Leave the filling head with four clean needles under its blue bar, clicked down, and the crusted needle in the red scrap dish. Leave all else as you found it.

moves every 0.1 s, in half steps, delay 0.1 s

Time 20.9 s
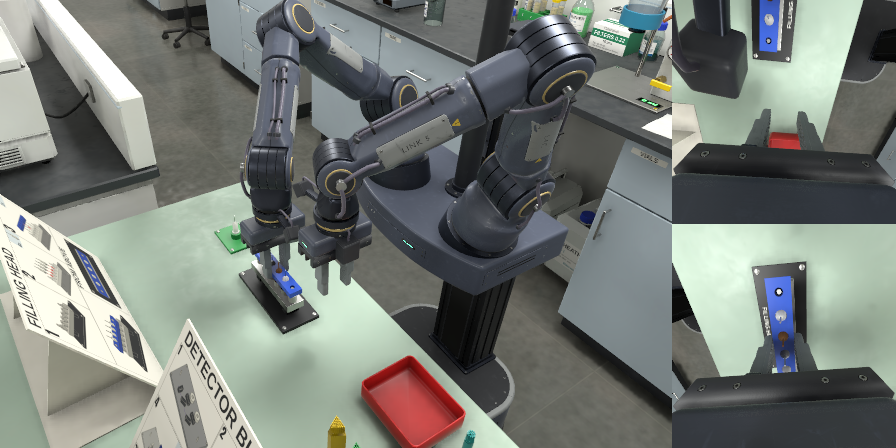C538 R471679443500600500417500444025e475586513 L499662415500600500583500556035e568566423

R495434511
R488428523 L498498504
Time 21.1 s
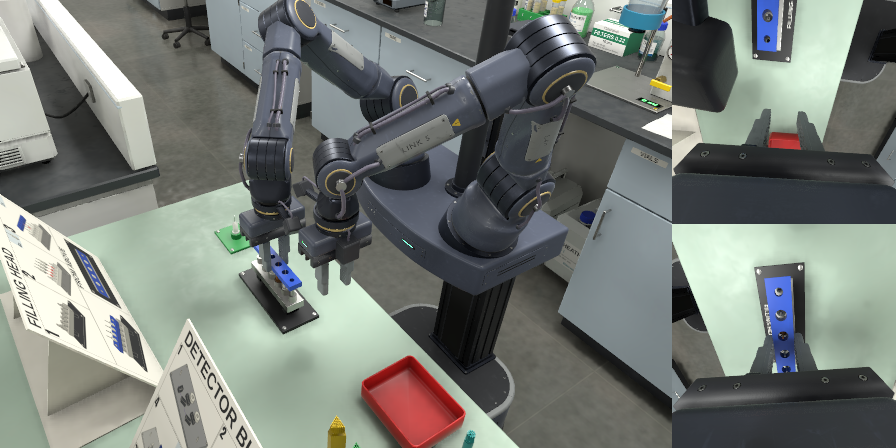C538 R471674443500600500417500444025e476584515 L499662415500600500583500556035e568566423

R469444547 L488498514
R453468570 L474500529
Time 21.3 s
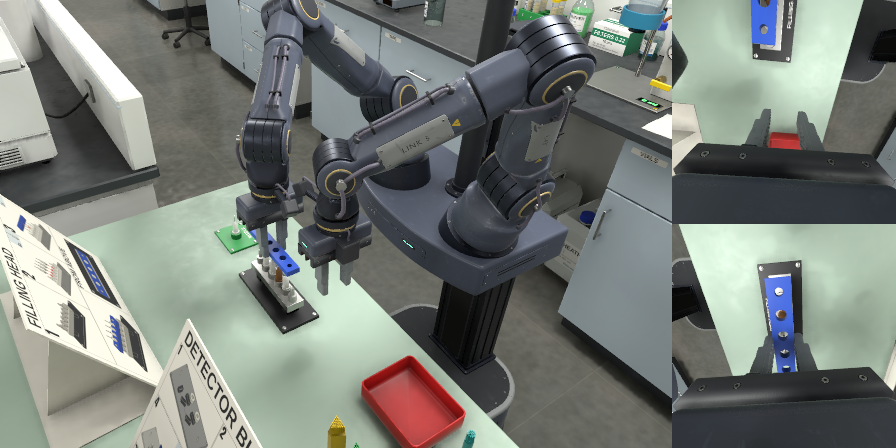C538 R470666445500600500417500444025e477580519 L499662415500600500583500556035e568566423

R445486586 L450504549
R443498590 L433504565
